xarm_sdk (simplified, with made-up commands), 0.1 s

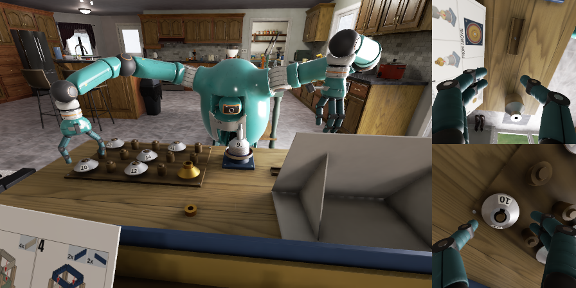R 625 -414 62, -2 1 -100, -85 53 2, 90, tips 0 -54 146, 12 53 147, -12 53 147. L 415 398 204, 0 -1 -100, -95 -30 0, 57, tips 0 37 146, 12 -37 147, -12 -37 147. Base. Camera 1119 260 423, -86 -28 -42, -31 95 0
right.set_servo_cartesian([625.4, -414.1, 62.3, 178.6, 0.0, -122.2])
right.set_gripper_position(610)
right.move_thumb(0.0, -54.4, 145.8)
right.move_index(11.5, 53.1, 146.9)
right.move_middle(-11.5, 53.2, 146.7)
left.set_servo_cartesian([415.4, 397.6, 203.6, -180.0, -0.4, -72.6])
left.set_gripper_position(382)
left.move_thumb(0.0, 37.1, 145.7)
left.move_index(11.5, -36.6, 146.5)
left.move_middle(-11.5, -36.7, 146.9)
base.move(0.0, 0.0, 0.0)

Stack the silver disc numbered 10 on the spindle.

right.set_servo_cartesian([629.7, -420.6, 33.3, 179.1, 0.0, -122.7])
right.set_gripper_position(613)
right.move_thumb(0.0, -54.6, 145.8)
right.move_index(11.5, 53.5, 146.9)
right.move_middle(-11.5, 53.6, 146.7)
left.set_servo_cartesian([415.1, 398.0, 203.7, -180.0, -0.4, -72.6])
left.set_gripper_position(381)
left.move_thumb(0.0, 37.3, 145.7)
left.move_index(11.5, -36.0, 146.5)
left.move_middle(-11.5, -36.8, 146.9)
